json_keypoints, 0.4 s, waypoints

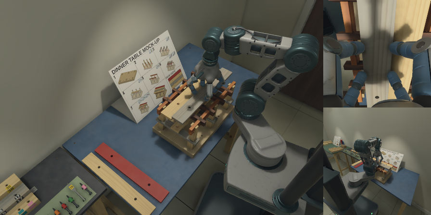R 372 -102 1056, 0 0 -100, 54 -84 0, 67, tips 0 -43 157, 43 0 157, 0 43 157, -43 0 157. Base. Camera 162 686 1881, 30 -57 -76, -88 -47 0
{"arm": {"points": [372.6, -102.4, 1175.9, 348.7, -65.8, 1056.0, 396.1, -138.9, 1055.9], "thumb": [0.0, -43.4, 156.9], "index": [42.5, 0.0, 157.1], "middle": [0.0, 42.7, 157.1], "ring": [-43.2, 0.0, 157.2]}, "base": [0.0, 0.0, 0.000]}

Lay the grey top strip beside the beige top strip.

{"arm": {"points": [372.3, -102.6, 1166.3, 352.5, -72.3, 1046.3, 391.8, -132.9, 1046.2], "thumb": [0.0, -34.0, 154.5], "index": [28.1, 0.0, 153.4], "middle": [0.0, 29.3, 153.6], "ring": [-28.8, 0.0, 153.7]}}
